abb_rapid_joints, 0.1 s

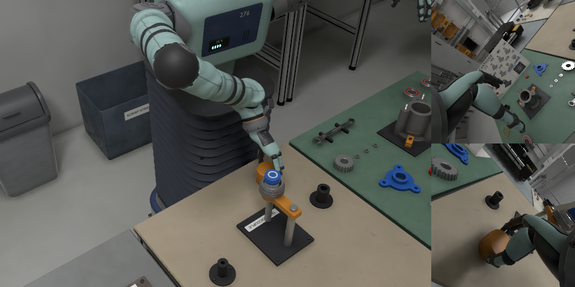R joints 108 42 -116 129 -165 83 -75, 422 -77 43, 0 1 -100, 100 0 0, 55, tips 13 6 104, 18 73 105, 3 74 105. L joints -8 95 58 121 132 -110 70, 372 390 350, 0 0 -100, -100 0 0, 81, tips 13 10 103, 18 -89 104, 3 -90 105. Torso joints 211. Base. Camera 1123 -684 925, -64 40 -66, 53 85 1
T_ROB_R: MoveAbsJ [108.3,42.2,-115.7,129.2,-164.8,83.4,-75.3], vmax, fine, tool0;
T_ROB_R: g_MoveTo 55.2;
T_ROB_R: Set_thumb [13.1,6.0,104.1];
T_ROB_R: Set_index [18.0,73.4,105.1];
T_ROB_R: Set_middle [3.3,74.3,105.4];
T_ROB_L: MoveAbsJ [-8.4,95.4,58.3,121.3,131.8,-110.1,69.9], vmax, fine, tool0;
T_ROB_L: g_MoveTo 80.6;
T_ROB_L: Set_thumb [12.7,10.3,103.3];
T_ROB_L: Set_index [17.8,-89.0,104.3];
T_ROB_L: Set_middle [3.5,-89.5,105.2];
Set_torso [210.9];
Set_base [0.0,0.0,0.0];

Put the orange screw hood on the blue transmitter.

T_ROB_R: MoveAbsJ [110.4,39.8,-119.8,128.3,-164.8,80.2,-70.3], vmax, fine, tool0;
T_ROB_R: g_MoveTo 37.9;
T_ROB_R: Set_thumb [13.1,11.0,104.1];
T_ROB_R: Set_index [17.0,73.4,105.1];
T_ROB_R: Set_middle [3.3,69.3,105.4];
T_ROB_L: MoveAbsJ [-8.4,95.4,58.1,121.5,131.6,-109.9,69.9], vmax, fine, tool0;
Set_torso [211.9];
